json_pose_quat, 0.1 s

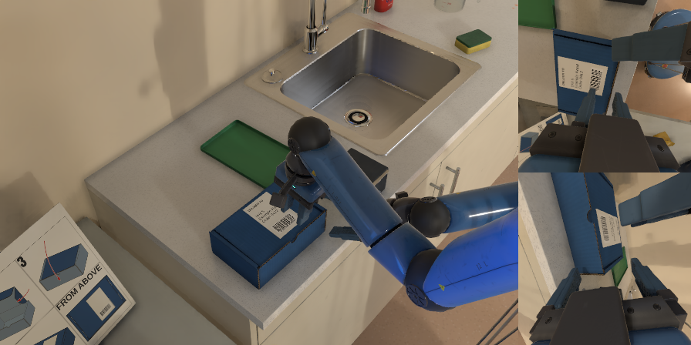R 491 -46 88, 91 3 -40, 40 -11 91, 94. L 540 26 140, 13 -3 -99, -96 26 -14, 33. Base. Camera 189 737 1049, 37 -60 -71, -87 -49 -3
{"right": {"position": [0.491, -0.046, 0.088], "rotation": [0.356, 0.620, 0.564, 0.414], "gripper": 0.094}, "left": {"position": [0.540, 0.026, 0.140], "rotation": [0.043, -0.607, 0.791, -0.055], "gripper": 0.033}, "base": [0.000, 0.000, 0.000]}

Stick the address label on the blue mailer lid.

{"right": {"rotation": [0.355, 0.621, 0.564, 0.413]}, "left": {"position": [0.531, 0.028, 0.151], "rotation": [0.042, -0.607, 0.792, -0.054], "gripper": 0.073}}
